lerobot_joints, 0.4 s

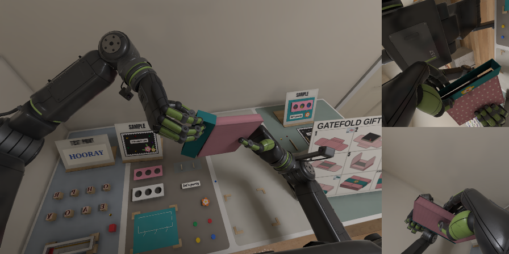R joints -16 26 8 117 143 -54 0, 334 -166 1095, -19 89 41, 97 11 20, 14, tips 16 37 123, 20 66 125, 4 66 124, -13 65 122, -28 64 109. L joints 75 24 -61 97 141 -87 -143, 325 -48 1158, -17 -89 -41, 96 -25 13, 19, tips 15 -28 124, 22 -62 125, 4 -62 125, -12 -60 121, -28 -59 109. Torso joints 459. Base. Head -7 49. Camera 100 -11 1425, 65 -8 -76, -12 -99 0
{"right_j1.pos": -16.4, "right_j2.pos": 26.4, "right_j3.pos": 7.9, "right_j4.pos": 117.5, "right_j5.pos": 143.0, "right_j6.pos": -54.0, "right_j7.pos": 0.5, "right_grip.pos": 15, "right_thumb_x.pos": 16.0, "right_thumb_y.pos": 36.8, "right_thumb_z.pos": 122.7, "right_index_x.pos": 20.3, "right_index_y.pos": 65.6, "right_index_z.pos": 125.2, "right_middle_x.pos": 3.7, "right_middle_y.pos": 66.0, "right_middle_z.pos": 124.0, "right_ring_x.pos": -12.7, "right_ring_y.pos": 65.0, "right_ring_z.pos": 121.9, "right_little_x.pos": -27.8, "right_little_y.pos": 64.3, "right_little_z.pos": 108.8, "left_j1.pos": 75.2, "left_j2.pos": 24.5, "left_j3.pos": -60.7, "left_j4.pos": 96.9, "left_j5.pos": 140.5, "left_j6.pos": -87.2, "left_j7.pos": -143.1, "left_grip.pos": 20, "left_thumb_x.pos": 15.3, "left_thumb_y.pos": -27.6, "left_thumb_z.pos": 123.8, "left_index_x.pos": 22.1, "left_index_y.pos": -61.8, "left_index_z.pos": 125.3, "left_middle_x.pos": 4.3, "left_middle_y.pos": -61.7, "left_middle_z.pos": 125.0, "left_ring_x.pos": -12.2, "left_ring_y.pos": -60.4, "left_ring_z.pos": 121.1, "left_little_x.pos": -27.9, "left_little_y.pos": -58.8, "left_little_z.pos": 108.9, "t1.pos": 459.1, "forward.pos": 0.0, "left.pos": 0.0, "turn_left.pos": 0.0, "pan.pos": -7.0, "tilt.pos": 49.2}

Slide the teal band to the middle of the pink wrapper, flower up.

{"right_j1.pos": -16.4, "right_j2.pos": 26.4, "right_j3.pos": 7.9, "right_j4.pos": 117.5, "right_j5.pos": 143.0, "right_j6.pos": -53.9, "right_j7.pos": 0.6, "right_grip.pos": 0, "right_thumb_x.pos": 17.0, "right_thumb_y.pos": 59.8, "right_thumb_z.pos": 112.6, "right_index_x.pos": 20.0, "right_index_y.pos": 47.0, "right_index_z.pos": 118.5, "right_middle_x.pos": 4.6, "right_middle_y.pos": 61.6, "right_middle_z.pos": 122.8, "right_ring_x.pos": -12.3, "right_ring_y.pos": 61.6, "right_ring_z.pos": 121.1, "right_little_x.pos": -27.8, "right_little_y.pos": 63.6, "right_little_z.pos": 108.8, "left_j1.pos": 71.9, "left_j2.pos": 30.3, "left_j3.pos": -59.5, "left_j4.pos": 107.2, "left_j5.pos": 137.0, "left_j6.pos": -75.1, "left_j7.pos": -138.9, "left_grip.pos": 4, "left_thumb_x.pos": 16.5, "left_thumb_y.pos": -51.6, "left_thumb_z.pos": 115.7, "left_index_x.pos": 21.0, "left_index_y.pos": -48.5, "left_index_z.pos": 120.4, "left_middle_x.pos": 4.7, "left_middle_y.pos": -56.3, "left_middle_z.pos": 122.9, "left_ring_x.pos": -12.4, "left_ring_y.pos": -56.4, "left_ring_z.pos": 120.3, "left_little_x.pos": -27.9, "left_little_y.pos": -58.8, "left_little_z.pos": 108.9, "t1.pos": 459.0, "forward.pos": 0.1, "left.pos": -0.1, "turn_left.pos": 0.0, "pan.pos": -7.0, "tilt.pos": 49.2}
